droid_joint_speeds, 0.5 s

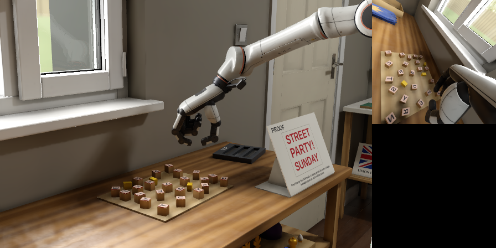R joints 13 21 92 22 50 -76, 709 -43 862, -1 -2 -100, 87 49 -1, 13, tips 24 42 155, 25 90 156, 9 62 106, -14 57 94, -31 55 85. Torso joints 349. Base. Camera 179 1162 1218, 42 -88 -21, -90 -43 1

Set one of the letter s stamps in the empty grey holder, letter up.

[0.08, 0.48, -0.58, -0.22, 1.01, -1.37, 0.91, 0.000, 0.000, 0.000, 0.000, 0.000, 0.000, 0.000, 0.000, 0.000, 0.000, 0.000, 0.000, 0.000, 0.000, 0.000, 0.000, 0.000, 0.000, 0.000]
